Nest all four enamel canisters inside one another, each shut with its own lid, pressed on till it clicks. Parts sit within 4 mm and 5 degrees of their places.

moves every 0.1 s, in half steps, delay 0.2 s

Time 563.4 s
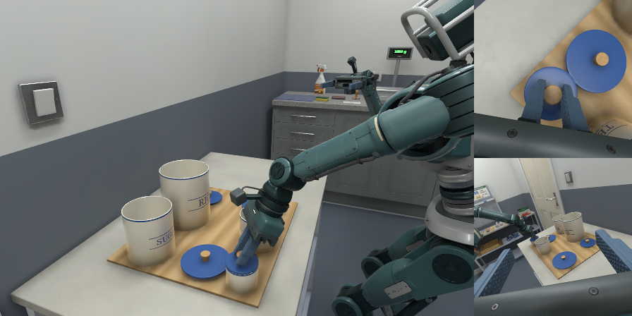C520 R593531536424508436436506576110e671592560 L501605380454588491480500598022e578515352

L500524500
L500532500
L500538500
L500542500
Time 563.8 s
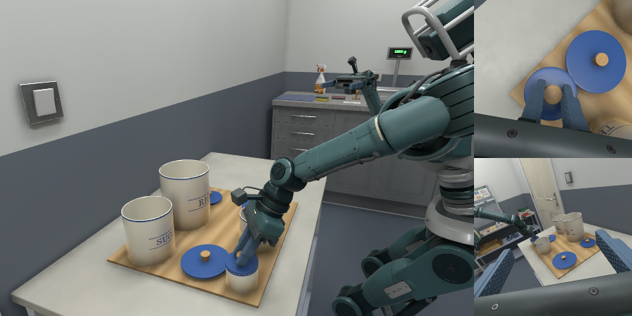C520 R594531536424507436436506576110e671592560 L501605380453588491480500598022e578515352

L500546500
L500546500502500494500
hold
hold
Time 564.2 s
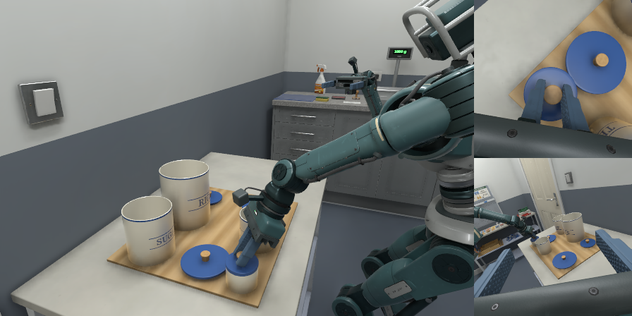C520 R594531536424507435436506576110e671592559 L501605380451587490479500598022e578515352

L500522500
L500500500
L500482502502502494500
L500462502
L502440506500506500500
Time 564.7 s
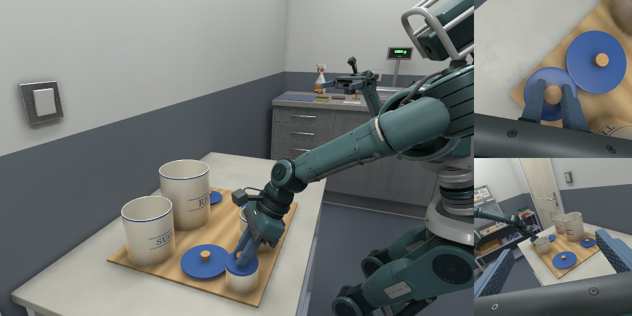C520 R593532536424508436436506576110e671592560 L501605380453588491479499598022e579515352

L506426512500512500500e536478496
L510418526500516500500
L516418540500518500500
L524426558500520500500
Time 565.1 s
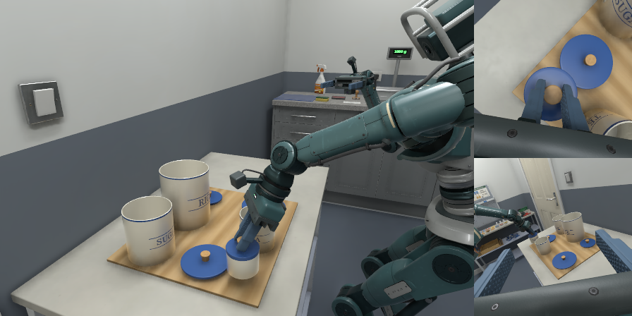C520 R593531536424508436436506576110e671592560 L501594382454588493484499599022e584511352

L530440570500522500500
L534458580500520500500
L536472584500518500500
L534486578500516500500
